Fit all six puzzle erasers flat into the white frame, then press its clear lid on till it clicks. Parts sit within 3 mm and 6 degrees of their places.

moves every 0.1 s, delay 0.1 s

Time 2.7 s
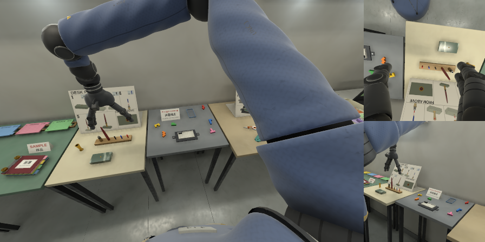C543 R410605358500600500403500477152t500408677i515590678m485590678e516490362

R499499499
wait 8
R500499499t500501500i500499500m500499500
R502500502501497500500t500509500i500491500m500491500
R505501505501494500500t500512500i500488500m500488500
R508502508500491500500t500511499i500489499m500489499
R509502510500489500500t500508499i500490499m500490499
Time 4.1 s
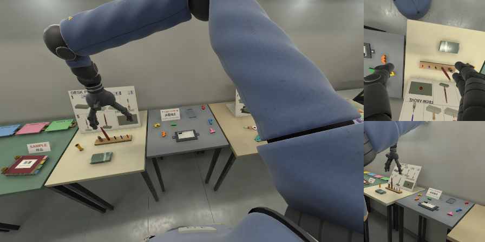C543 R411605359500600500404500473143t500416677i515582679m485582679e517490362

R510503512500486500500t500507500i500489500m500489500
R511503513500484500500t500506500i500488500m500488500
R512504515500482500500t500506500i500488500m500488500
R513504516501480499500t500507500i500488500m500488500e508495500
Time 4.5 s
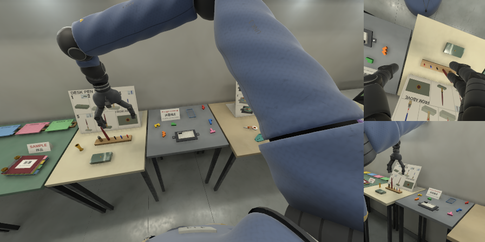C543 R415607364500600500411500454119t500426677i515568678m485568678e521490363

R514506517501479499500t500508500i500488500m500488500e508495499
R514506517500478500500t500508500i500488500m500488500e509496500
R516507519500477500500t500509500i500488498m500488498
R516507520500477500500t500509500
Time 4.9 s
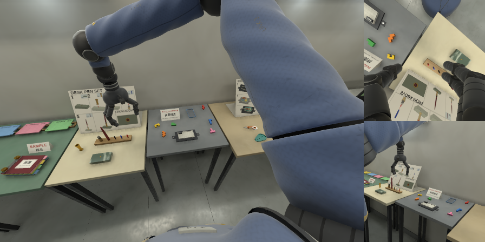C543 R421610372500600500429500430096t500435677i515554678m485554678e525487363

R516508520500477500500t500510500i500495498m500495498
R517509520500476500500t500510500i500497497m500497497
R518510521501475500500t500510498
R517511521501475500500t500502500i500496498m500496498e506498500
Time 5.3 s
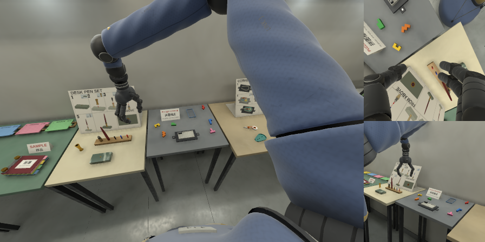C543 R429614382500600499462499408073t500448677i515544675m485544675e531487364

R517512521501476500500t500511499i500491498m500491498
R517512520500476500500t500504500i500498500m500498500
R518514521500476500500t500511498i500496499m500496499
R517515521501477500500t500513497i500494499m500494499
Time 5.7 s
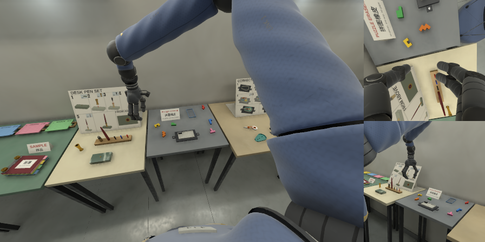C543 R437620392500600499497499400059t500457676i515539673m485539673e535486364

R516516520501478500500t500510498i500495499m500495499
R515517518501479500500t500493498i500507501m500507501e504511507
R515519517500480499500e507519511
R514520516500481500500i500508501m500508501e506520511
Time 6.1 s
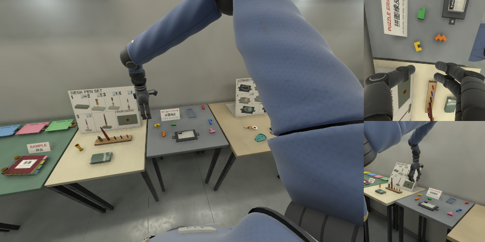C543 R443627399500600500525500403048t500465673i515536672m485536672e536488366

R513522515500483500500t500496499e506522511
R511521513501486500500e507525512
R508523510501489500500e505525511
R507523508501491500500e504526511
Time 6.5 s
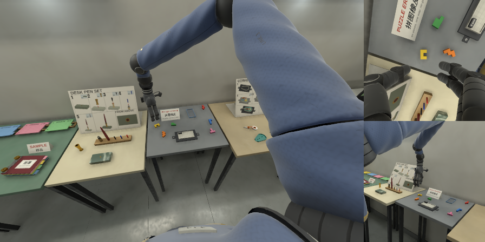C543 R449637407500600500550500414065t500455672i515543673m485543673e540498371

R504521505501493500500e505529512
R502518502501496500500e503525510
R501515500500498500500
R500510499500499500500
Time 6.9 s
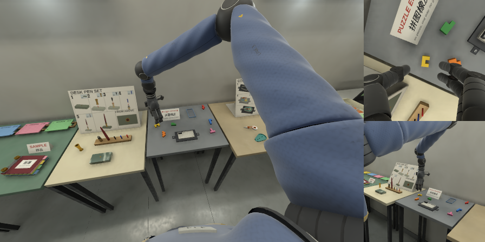C543 R450645409500600500557500418066t500455672i515543673m485543673e542506374

R500505499
hold
hold
hold
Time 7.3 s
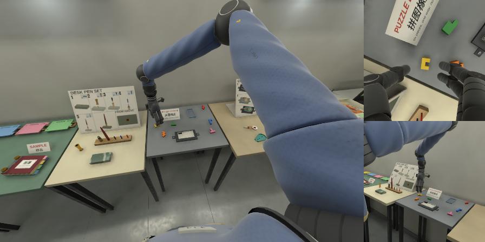C543 R451649409500600500558500419066t500455672i515543673m485543673e542508375

hold
R499498499
R498497498
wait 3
R500500499t500505494i500492487m500492487
R500502498500502500500t500512487i500488487m500488487
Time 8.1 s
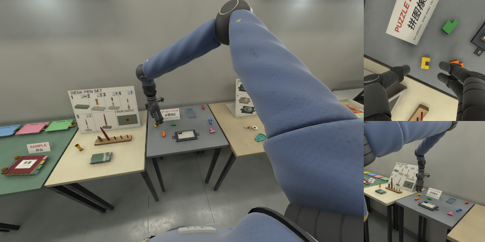C543 R450648409500600500558500419066t500455672i515543673m485543673e541508375

R500504498500503500500t500512488i500489489m500489489
R500505498500503500500i500497496m500497496
R500505497500503500500i500497499m500497499
R500504497500503499500t500502499i500497500m500497500
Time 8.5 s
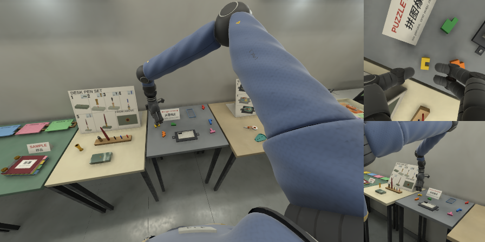C543 R450650409500600500555500417040t500468659i515531660m485531660e542510375

R501504497500504499500t500497506i500495499m500495499
R500513498t500496503i500499500m500499500
R500535499t500501499
R500545499e492533508
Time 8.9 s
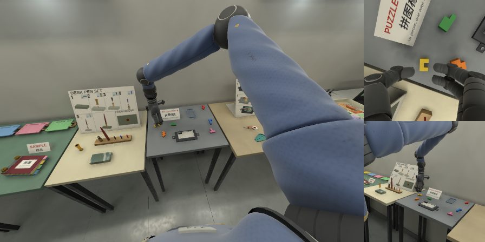C543 R451653408500600500551500414039t500466662i515528660m485528660e541512376

R500529499e494519504
R499507499501500501500e498505501
R500498498500500500500e500504501
Rt500501500i500499501m500499501e500505501
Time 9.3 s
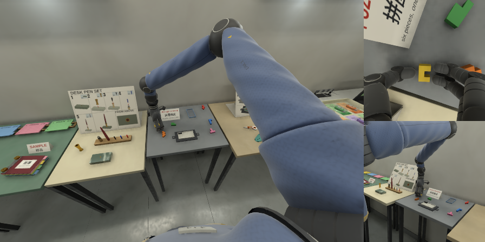C543 R451665409500600500551500414036t500470658i515528659m485528659e539519378

Rt500504499i500497500m500497500
Ri500496499m500496499
Rt500504499
hold
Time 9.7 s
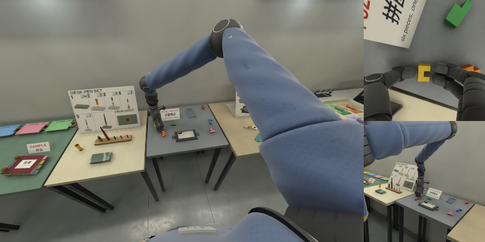C543 R451664408500600499551499414031t500472657i515526659m485526659e540519378

R499496498501500500500t500497501i500503501m500503501
R498492498
R498491498t500503501i500496501m500496501
Ri500496501m500496501
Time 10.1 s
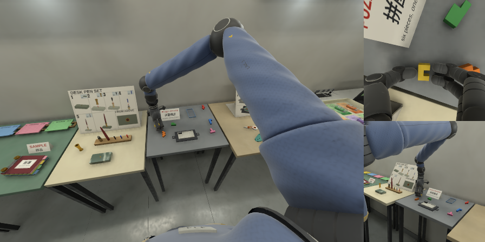C543 R451663408500600500551500414033t500471658i515527660m485527660e540518378

Rt500505500i500495500m500495500
Rt500504500i500495500m500495500
Ri500495500m500495500
Ri500495500m500495500
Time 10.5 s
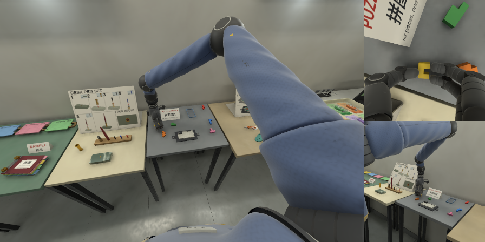C543 R451662408500600500551500414022t500477658i515522660m485522660e540518378

Rt500498500i500498500m500499500
Rt500500499i500499499m500499499
Rt500502499i500499499m500499499
Rt500502499
Rt500503499i500497499m500497499
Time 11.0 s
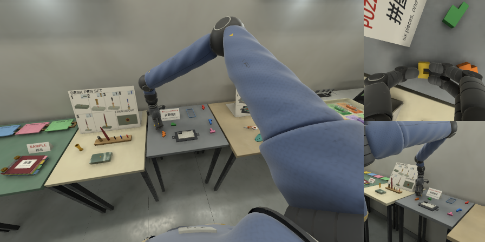C543 R451662408500600500551500414018t500477658i515518660m485518660e540518378

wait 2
R500493499500501500500t500504498
R503485498500504500500i500497499m500497499
R510478495500510500500t500505498i500496499m500496499
R519475491500518500500
R529478488500526500500
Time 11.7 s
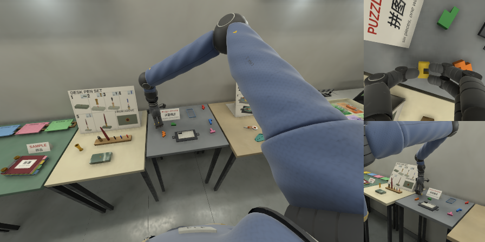C543 R454656407500600500542500409018t500478658i515518660m485518660e547514377

R535482486500531500500
R538488485500534500500e542502500
R538491484499535499500e542503499
R537494485499535499500e541506498
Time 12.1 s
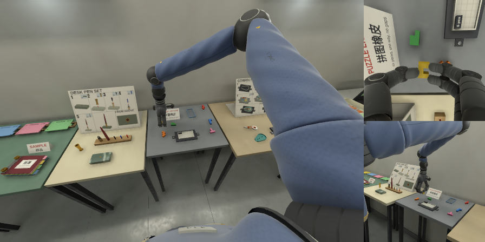C543 R466650402499600501503501400018t500478659i515518660m485518660e562513377

R537496485500535500500e541508497
R538498484500536500500e542509496
R539498484499535500500e540511495
R538500485499535499500e540511494
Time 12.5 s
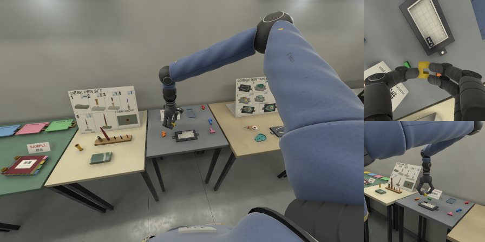C543 R485649396499600501448500415018t500478659i515518660m485518660e584517375

R538502484499536499500e541510492
R538503484500535500500
R537504485500534500500
R531505487499529499500
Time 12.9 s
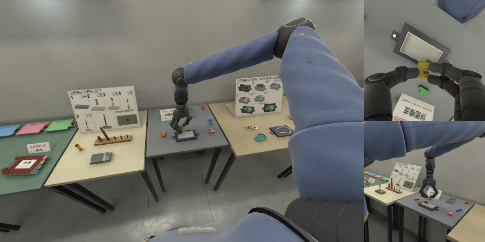C543 R501649390499600501412500452018t500478659i515518660m485518660e602521371

R524505490499522499500
R515505493500515500500e515506495
R508504496500509500500
R503501498
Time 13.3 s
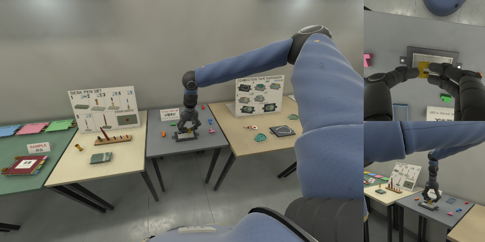C543 R510652386499600500402500479018t500478659i515518660m485518660e609523369

hold
hold
hold
R499500499
R498502500
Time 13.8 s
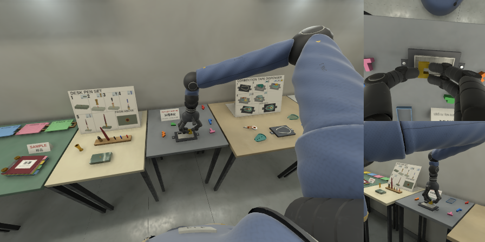C543 R511653386500600500402500481018t500478659i515518660m485518660e609524369

R498503502500501500500
R498503502
R498503502
R498504501
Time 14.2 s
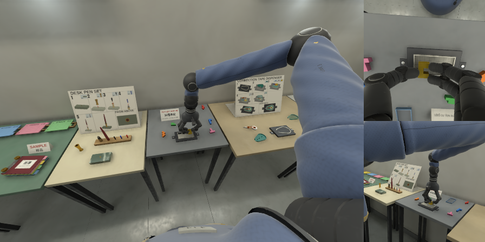C543 R511654387500600500402500482018t500478659i515518660m485518660e608525369

R499504499
R499504498
R499503499
R499503500
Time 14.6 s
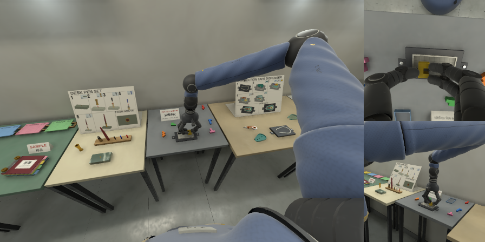C543 R510657388500600500402500482018t500478659i515518660m485518660e608526370

R500503499
R500504499
R499504500
R499504501
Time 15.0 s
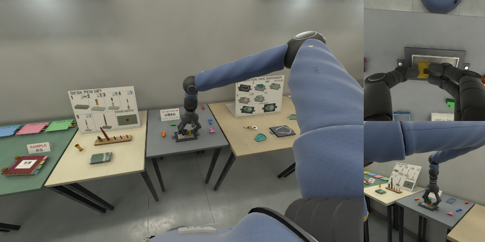C543 R510659388500600500402500482018t500478659i515518660m485518660e607528371

R500498499
R500498498
hold
hold
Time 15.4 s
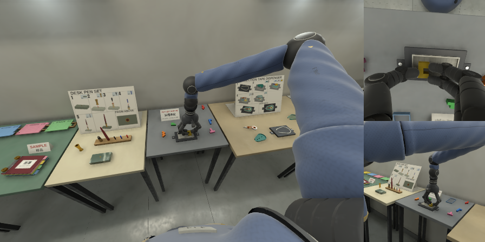C543 R510659388500600500402500482018t500477659i515518660m485518660e608528370

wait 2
Ri500497499m500497499
Rt500502500i500499500m500499500
Rt500499500i500501500m500501500
Rt500497500i500502500m500502500
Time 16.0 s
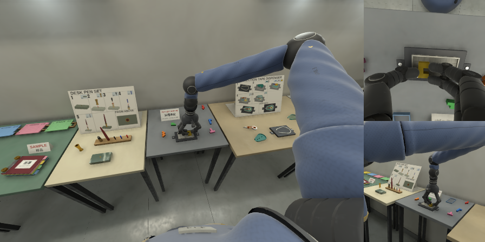C543 R510659388500600500402500482018t500478659i515518660m485518660e608528370

Rt500496500i500504500m500504500
Rt500498500i500505500m500505500
Rm500503500
Rt500501500i500502500
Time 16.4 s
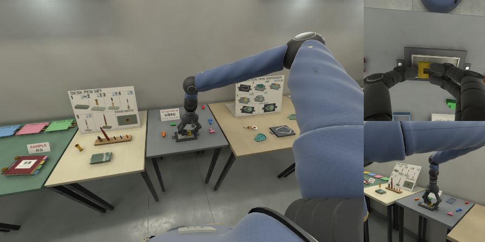C543 R510659388500600500402500482025t500474659i515522660m485522660e608528370

hold
hold
R500492501t500494500i500506500m500507500
R502485505500499500500
R506480515500497500500
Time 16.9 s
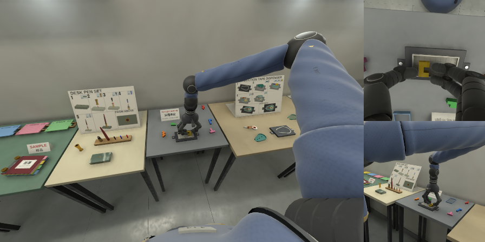C543 R511657388500600500402500482031t500473659i515526660m485526660e608528370

R511478526500494500500
R517480539500492500500e508489494
R521484548500490499500e504490496
R523489553501489499500e501494498
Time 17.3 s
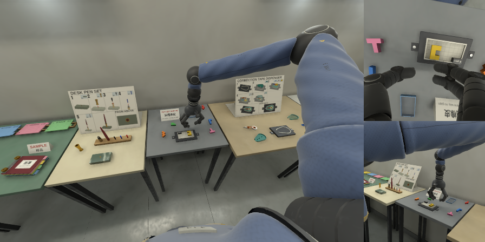C543 R517649405500600499404499470038t500469659i515529661m485529660e611522368

R523492554501489500500e499498500
R524495554501489500500e495499502
R524496553501489499500
R523498554501489499500
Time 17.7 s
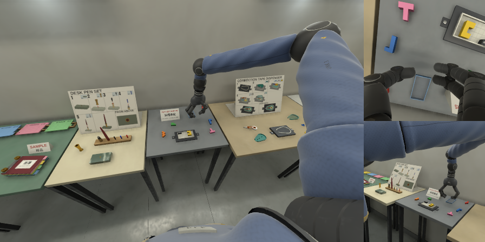C543 R526647425500600499410499457038t500469659i515529661m485529660e611521367

R523500554501489500500
R523502554501489500500e481505509
R523504553502489499500e476507511
R519504543502491499500e480512510
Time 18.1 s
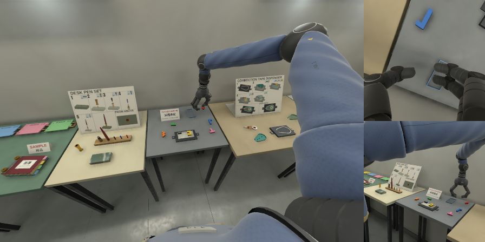C543 R536648448499600499418499443038t500469659i515529661m485529660e604522370

R515505533502493499500e485521510
R510504522501496500500e490518507
R506505511501498500500e493513505
R501501504e494508504
